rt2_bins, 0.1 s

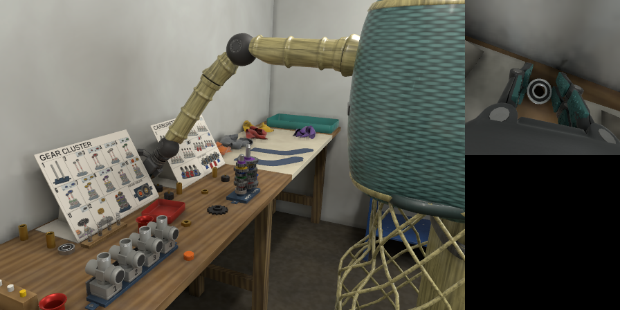R 1023 -335 32, 69 -8 -72, -12 -99 0, 46. Base. Camera 247 1049 601, 24 -93 -28, -97 -25 2

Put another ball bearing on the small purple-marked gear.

0 126 127 133 128 128 128 172 128 128 128
